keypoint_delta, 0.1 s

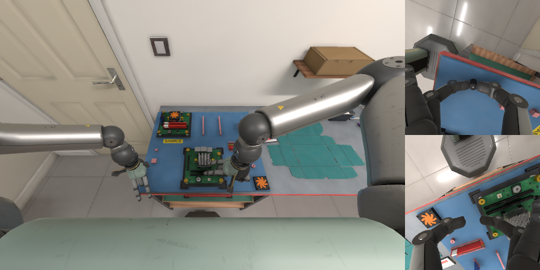R 117 562 188, -3 100 0, -95 -3 32, 23, tips 0 -21 129, 23 102 129, 0 20 130, -23 103 129. L -287 673 225, 0 100 -4, -27 4 96, 9, tips 0 16 130, 23 -102 129, 0 -11 131, -23 -102 129. Base. Head 0 54. Camera 690, 0 81 58, 100 0 0

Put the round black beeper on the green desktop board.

R500500500504500499496500502t500500500i500500500m500500500 L500500500502500491497501509t500490492i500506505m500516488r500506505 B500500500
